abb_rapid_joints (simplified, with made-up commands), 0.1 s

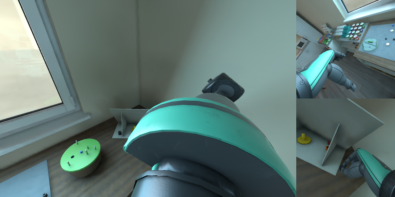R joints 72 113 -131 89 -4 -15 144, 140 -716 105, 18 3 -98, 34 -94 3, 0, tips 15 37 124, 16 56 126, 6 45 63, -10 42 56, -22 42 51. L joints 9 56 23 126 45 -109 40, 389 428 432, 0 0 -100, -86 -51 0, 96, tips 15 12 123, 21 -106 124, 4 -106 125, -13 -107 122, -28 -104 102. Torso joints 405. Base. Head -69 28. Camera 37 -85 712, 31 -82 -48, -93 -36 1
T_ROB_R: MoveAbsJ [72.3,112.7,-131.0,88.6,-4.4,-14.8,143.5], v10, fine, tool0;
T_ROB_R: g_MoveTo 0.0;
T_ROB_R: Set_thumb [15.0,37.2,124.2];
T_ROB_R: Set_index [16.1,56.2,125.5];
T_ROB_R: Set_middle [6.3,44.9,63.4];
T_ROB_R: Set_ring [-10.4,42.2,55.9];
T_ROB_R: Set_little [-21.9,41.7,51.1];
T_ROB_L: MoveAbsJ [9.5,56.3,22.8,126.4,44.5,-108.7,39.6], v10, fine, tool0;
T_ROB_L: g_MoveTo 96.0;
T_ROB_L: Set_thumb [15.1,12.0,123.1];
T_ROB_L: Set_index [21.1,-105.7,124.2];
T_ROB_L: Set_middle [4.0,-106.2,125.3];
T_ROB_L: Set_ring [-12.5,-106.9,121.5];
T_ROB_L: Set_little [-28.1,-104.4,102.2];
Set_torso [405.1];
Set_base [0.0,0.0,0.0];
Set_head [-69.0,28.2];

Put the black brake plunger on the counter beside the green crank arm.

T_ROB_R: MoveAbsJ [71.6,111.2,-130.5,92.3,-2.9,-19.4,143.1], v200, fine, tool0;
T_ROB_R: Set_thumb [17.8,54.4,118.2];
T_ROB_R: Set_index [19.0,39.6,118.5];
T_ROB_R: Set_middle [6.3,44.3,63.5];
T_ROB_R: Set_ring [-10.6,42.5,55.5];
T_ROB_R: Set_little [-21.2,40.8,51.2];
Set_base [0.0,-0.1,0.0];
Set_head [-68.9,28.2];
